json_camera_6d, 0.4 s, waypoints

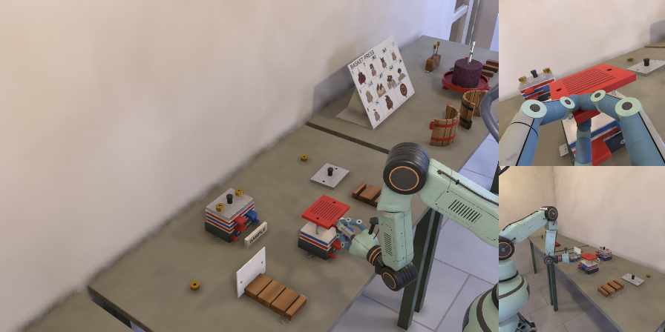R 280 181 1721, -54 -47 70, 60 36 71, 5, tips 0 -8 145, 7 -1 140, -12 10 145. Base. Camera 1269, -2 -82 -57
{"arm": {"position": [0.280, 0.181, 1.721], "rotation": [0.591, -0.802, -0.090, 0.603, 0.364, 0.710], "gripper": 0.005, "thumb": [0.000, -0.008, 0.145], "index": [0.007, -0.001, 0.140], "middle": [-0.012, 0.010, 0.145]}, "base": [0.000, 0.000, 0.000]}

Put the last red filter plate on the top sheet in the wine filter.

{"arm": {"position": [0.280, 0.196, 1.730], "rotation": [0.592, -0.801, -0.090, 0.604, 0.367, 0.708], "gripper": 0.021, "thumb": [0.000, 0.014, 0.130], "index": [-0.015, -0.009, 0.123], "middle": [0.017, -0.016, 0.118]}, "base": [0.000, 0.000, 0.000]}
